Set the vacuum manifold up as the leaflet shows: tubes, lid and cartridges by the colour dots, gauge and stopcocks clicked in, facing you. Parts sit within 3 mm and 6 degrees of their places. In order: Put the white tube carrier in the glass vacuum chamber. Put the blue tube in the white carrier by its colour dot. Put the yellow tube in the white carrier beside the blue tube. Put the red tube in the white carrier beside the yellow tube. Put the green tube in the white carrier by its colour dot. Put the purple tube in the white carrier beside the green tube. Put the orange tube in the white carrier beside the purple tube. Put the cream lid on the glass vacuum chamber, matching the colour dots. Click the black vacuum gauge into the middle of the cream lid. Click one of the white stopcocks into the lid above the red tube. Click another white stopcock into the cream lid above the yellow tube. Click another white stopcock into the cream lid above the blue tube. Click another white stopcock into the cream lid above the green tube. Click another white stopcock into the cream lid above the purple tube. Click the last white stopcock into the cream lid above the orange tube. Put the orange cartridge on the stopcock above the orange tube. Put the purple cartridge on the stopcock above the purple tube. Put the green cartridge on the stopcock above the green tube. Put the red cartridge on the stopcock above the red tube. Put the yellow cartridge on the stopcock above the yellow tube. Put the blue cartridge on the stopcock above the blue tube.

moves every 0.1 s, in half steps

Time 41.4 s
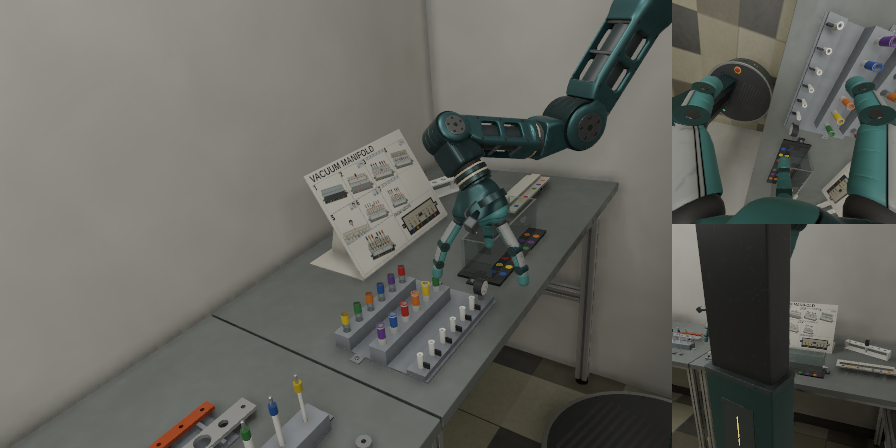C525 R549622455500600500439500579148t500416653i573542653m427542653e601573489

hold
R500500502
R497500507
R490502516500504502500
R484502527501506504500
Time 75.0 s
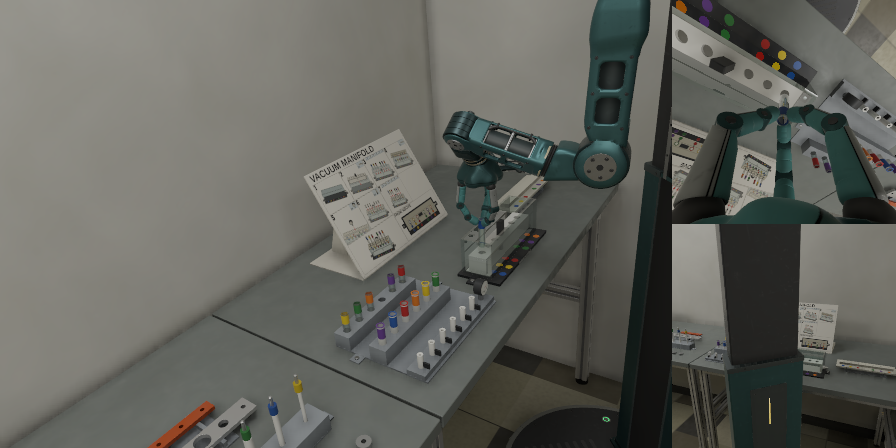C525 R565633523501600500438500422010t500485652i511506651m489506651e610589478

R500506500i488491492m512490492
R500502500t500513493i488491492m512490492
Ri488491492m512490492
Ri488491492m512490492
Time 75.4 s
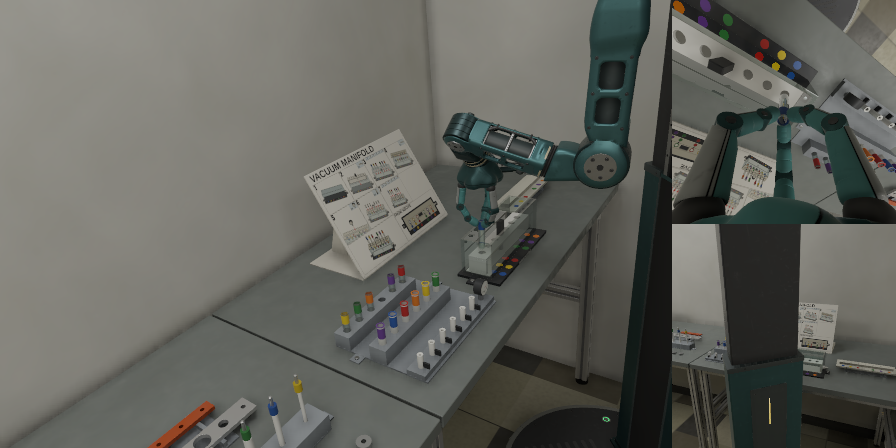C525 R565633523501600500438500422010t500485652i511506651m489506651e610589478

Ri488491492m512490492
Rt500512494i488490492m512490492
Ri488490492m512490492
Ri488490492m512490492
Ri488490492m512490492
Ri488490492m512490492
R500506498500502502500i488490492m512490492
R500510498i488490492m512490492
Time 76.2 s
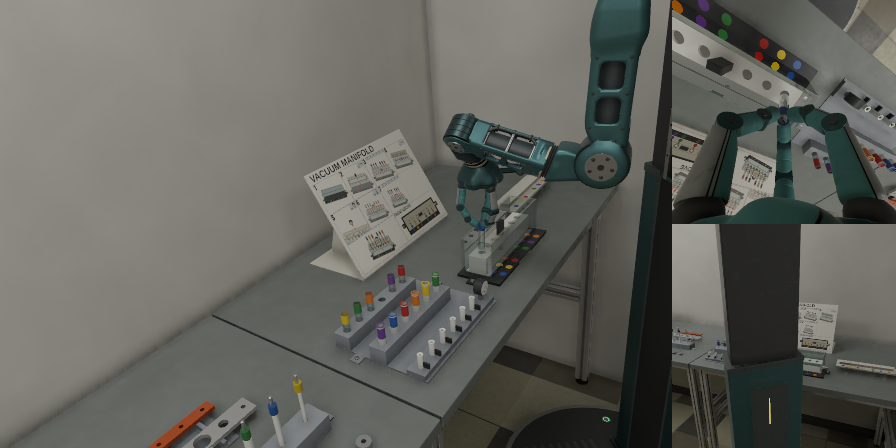C525 R565634523500600500437500422010t500485652i511506651m489506651e611589478

R500510498i488490492m512490492
R500510500i488490492m512489492
R500510500i488490492m512489492
R500510500i488490492m512489492
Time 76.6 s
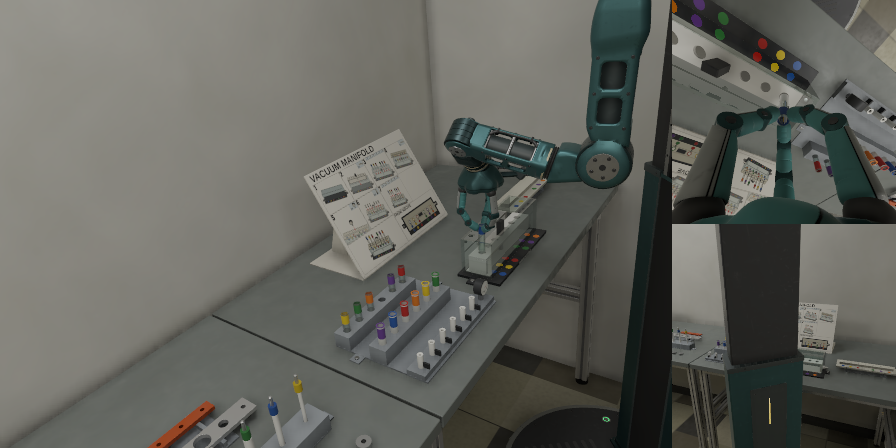C525 R565636523500600500437500422010t500485652i511506651m489506651e611589478

R500510500i488490492m512489492
R500512500i488490492m512489492
R500510500i488490492m512489492
R500510500i488490492m512489492
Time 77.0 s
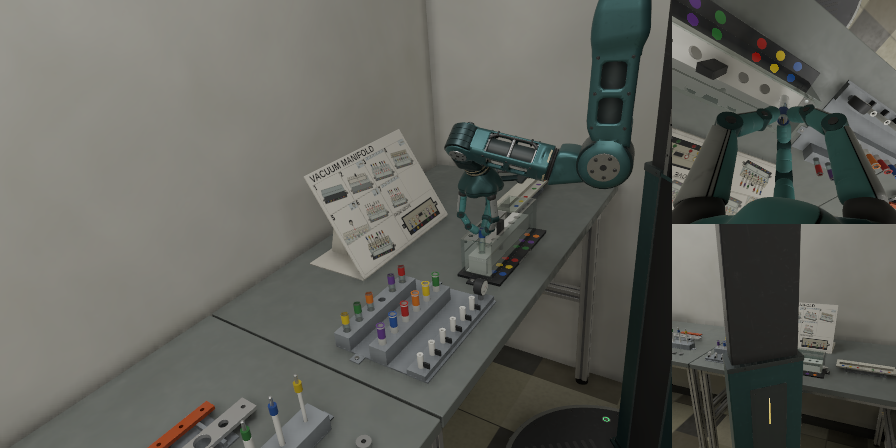C525 R565639523500600500437500422010t500485652i511506651m489506652e611589477

R500510500i488490492m512489492
R500510500i488490492m512489492
R500510500i488490492m512489492
R500512500t500509495i491492494m509492494
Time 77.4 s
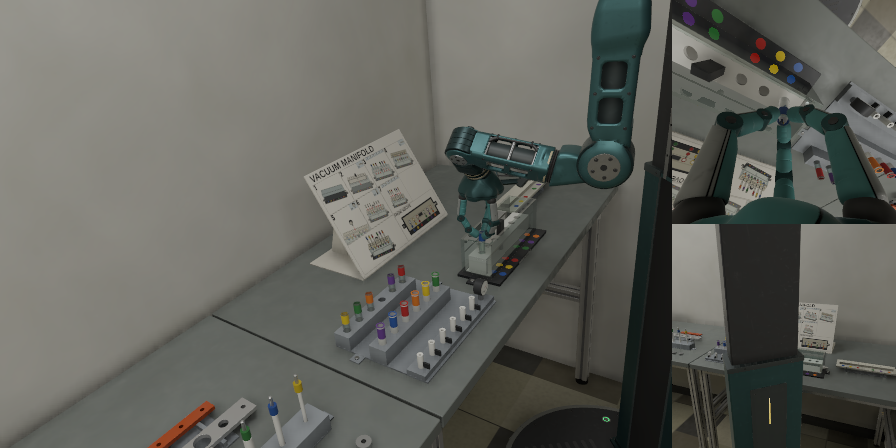C525 R565641523500600500437500422010t500485652i511506651m489506652e612589477

R500512500t500503498i497497498m503497498
R500510498t500499500i501500500m499500500
Rt500499500i501501500
Rt500498500i501501500m499501500
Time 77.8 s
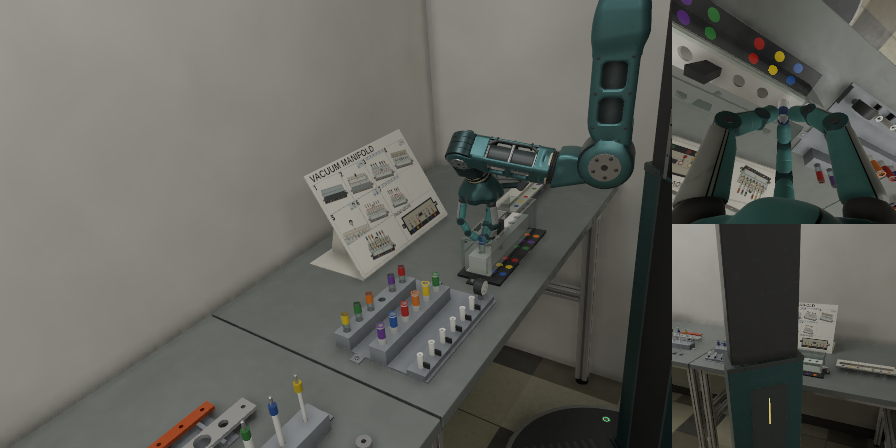C525 R565643523500600500437500422014t500483652i513507652m487507652e612589477

Rt500498500i502501500m498501500
Rt500497500i502501500m497501500
Rt500498500i503502500m497502500
hold
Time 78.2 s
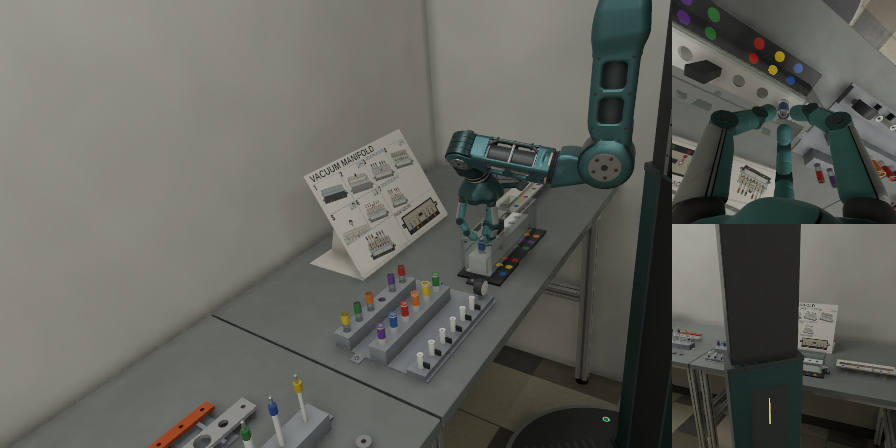C525 R565643523500600500437500422020t500480652i515509652m484509652e612589477

Ri502501500m498501500
Ri502501500
R500498500t500499501
R500488500i501501501
R498476500t500498501i502501501m498501501
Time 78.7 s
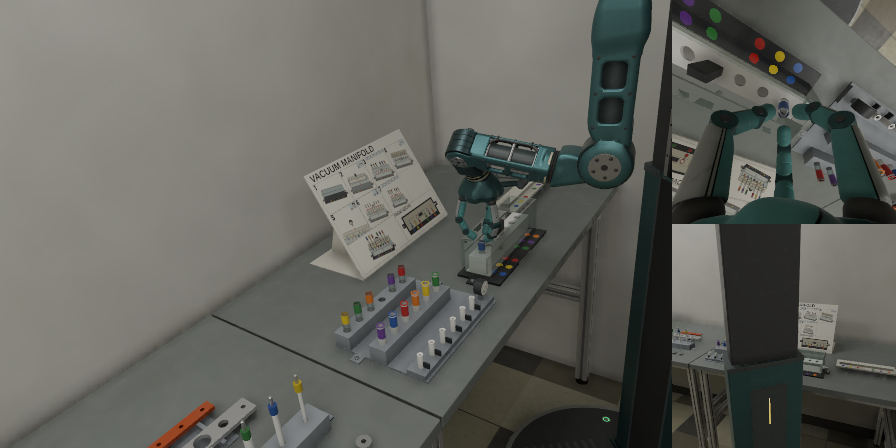C525 R565641523500600500437500422024t500479653i518510652m483510652e612589477

R493460497500498500500t500498500
R487450492500492500500
R468458478500482500500
R450474465500472498500
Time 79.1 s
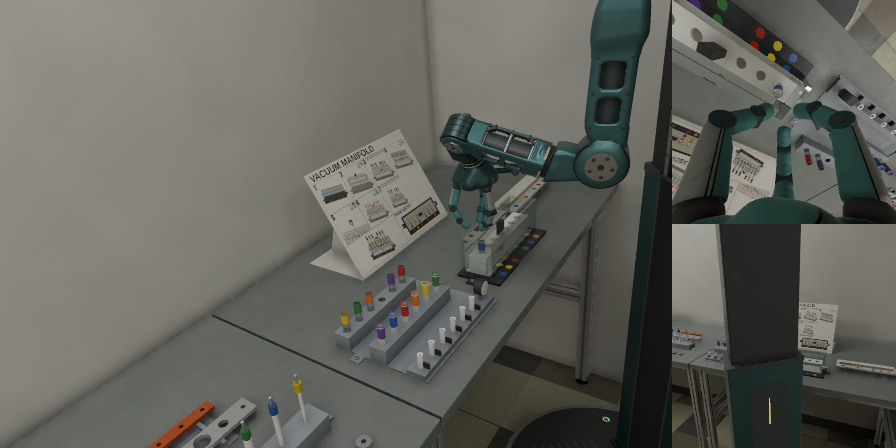C525 R561633521499600501442500419027t500478653i519511653m482511653e610589478

R439488457500466498500
R433494456498464500500
R430498454498462500500
R432502454498462500500
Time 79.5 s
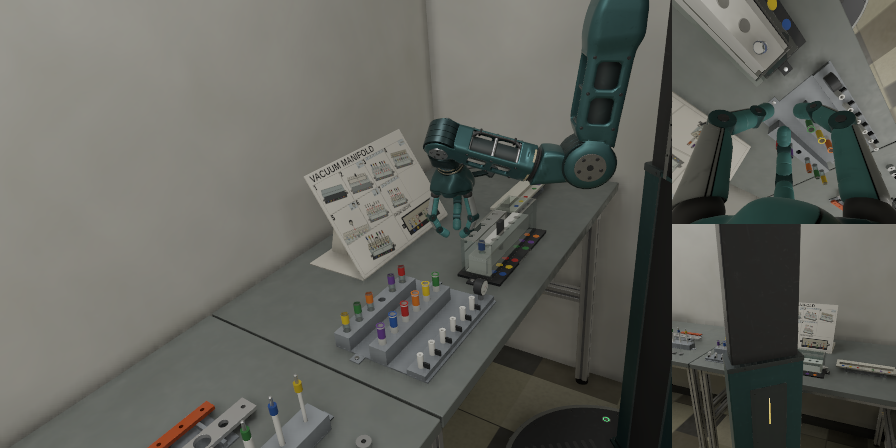C525 R546631510501600500469501405027t500478653i519511653m482511653e604588480

R432504454500462502500
R432504454500464502500
R432504454498462500500
R432506454498462500500
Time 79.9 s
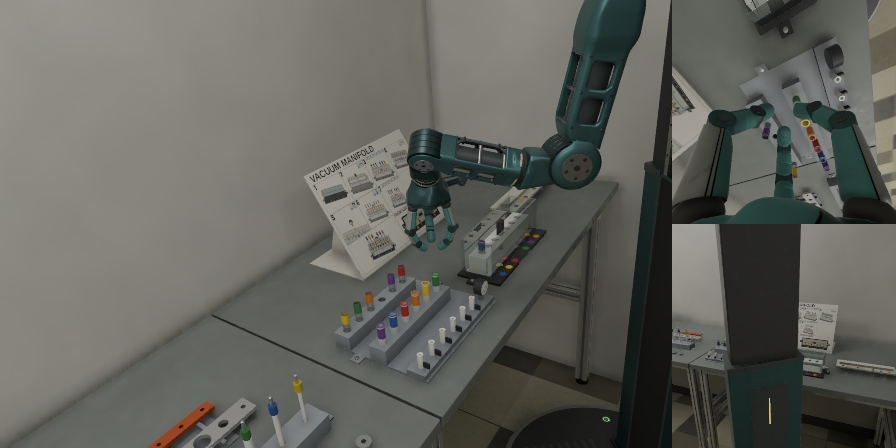C525 R531632500501600500496500400027t500478653i519511653m482511653e596587479

R432506454498462502500
R432506454498462502500
R432506454500464502500
R432508454500464500500
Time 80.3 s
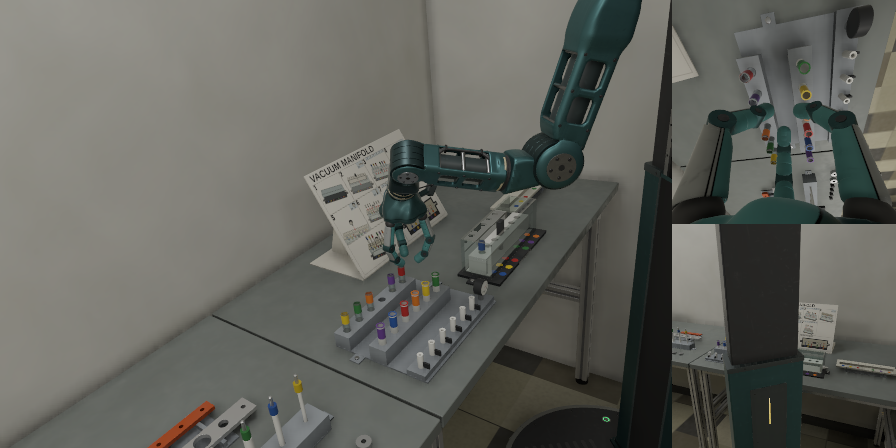C525 R516634491500600501523501403027t500478653i519511653m482511653e587585477

R432508454498462500500
R432508454498462502500
R430510454500462502500
R432510454500464502500
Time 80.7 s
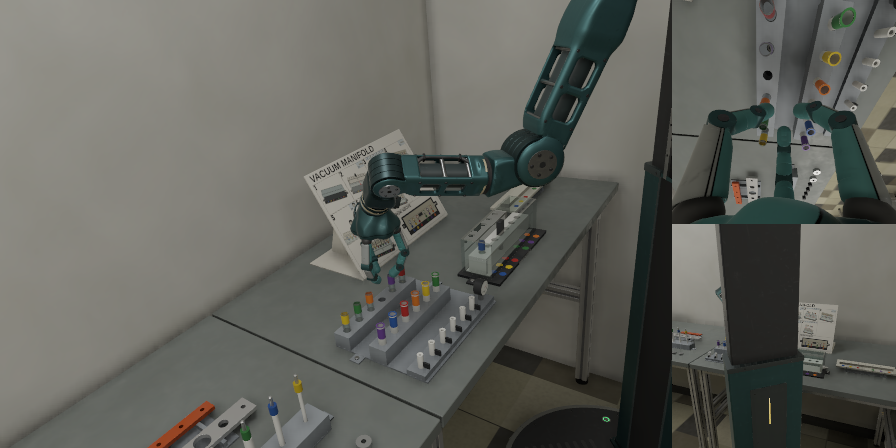C525 R501636481501600501550500413027t500478653i519511653m482511653e577581474

R432512454498462502500
R432514454498462502500
R435518455500464500500
R439522459500468500500
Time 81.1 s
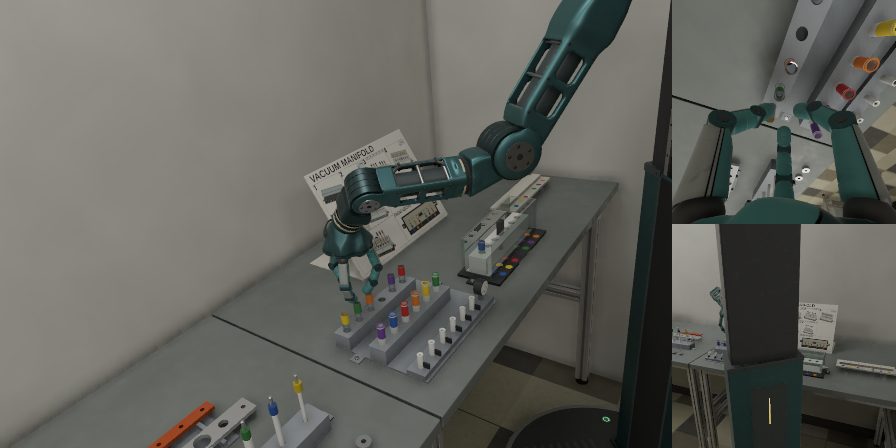C525 R487639471501600501571500430027t500478653i519511653m481511653e565575470

R453534469498476502500
R473542482498484502500
R491538493
R498526498
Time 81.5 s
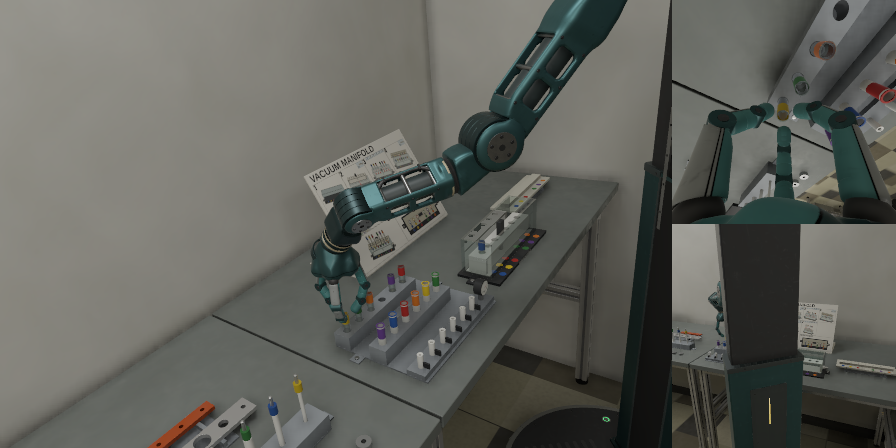C525 R482647468501600500578499437027t500478653i519511653m481511653e557569468

R500516500
R500508500
R500504500
hold
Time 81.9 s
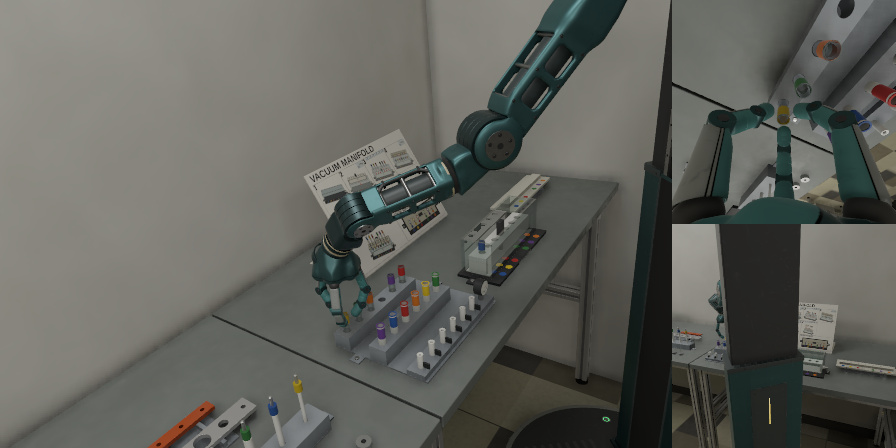C525 R482649468500600500578500437027t500478653i519511653m481511653e556569468

hold
R500500502
R501498504t500503500i497498500m503498500
R500498502500500502500t500509500i495497500m505497500
Rt500510500
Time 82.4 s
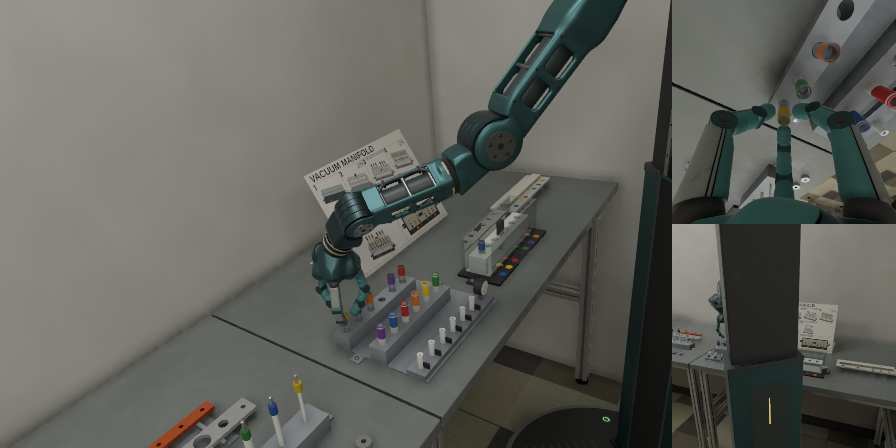C525 R482648468500600500578500437024t500479653i518510653m483510653e557569468

Rt500506500i495497500m505497500
Rt500504500i495497500m505497500
Rt500504498i494496497m507496497
Rt500509495i488493493m512493493
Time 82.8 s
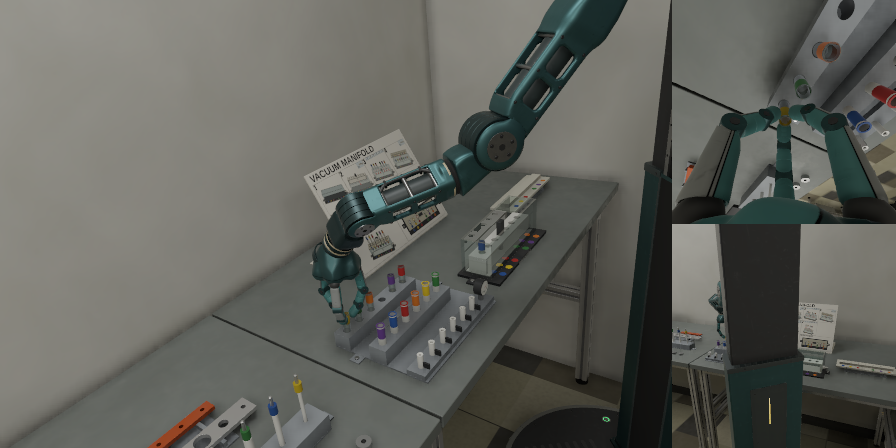C525 R482648468499600500578501437013t500487653i514508654m487508654e557569468

Rt500511493i486492490m515492490
Rt500509495i488493492m513492492
R500490500t500510494i486492491m515491490
R500476500t500511495i485491491m516491490
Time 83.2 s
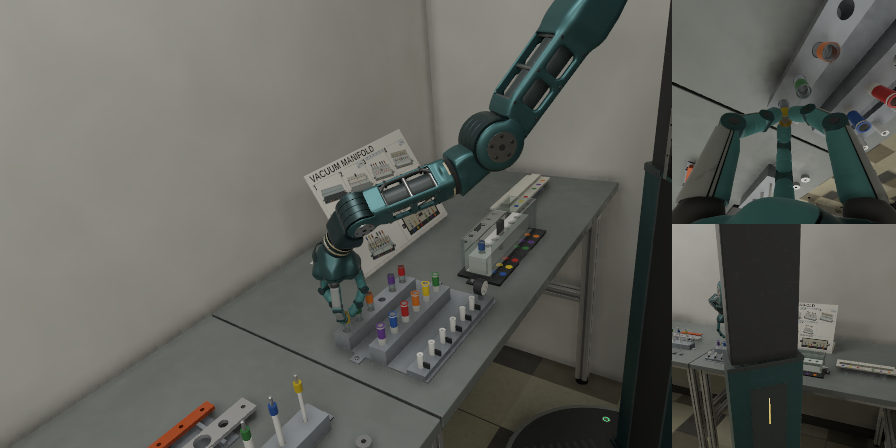C525 R482648468499600500578501437010t500489651i512507652m487507653e558569468

R500452500
R502432502
R507424503500502498500
R514424510500506498500
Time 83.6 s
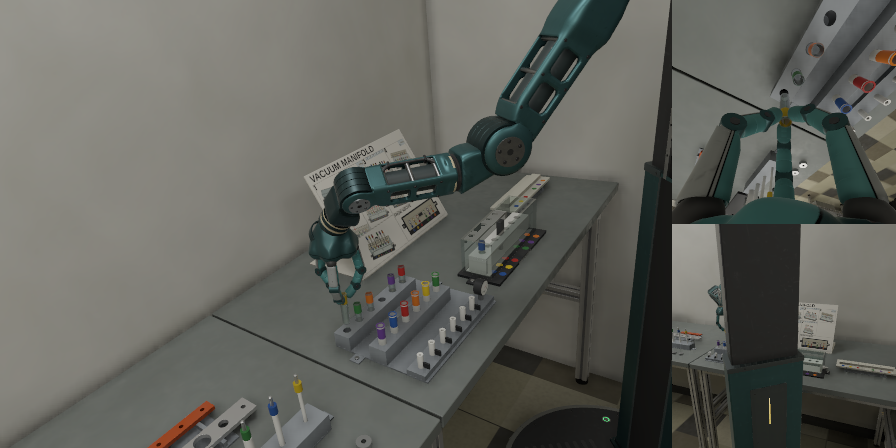C525 R482637468499600500578501437010t500489652i512507652m488507652e561572469

R532438526500516498500
R552456539500528500500
R566472549500534500500
R571480552500536498500
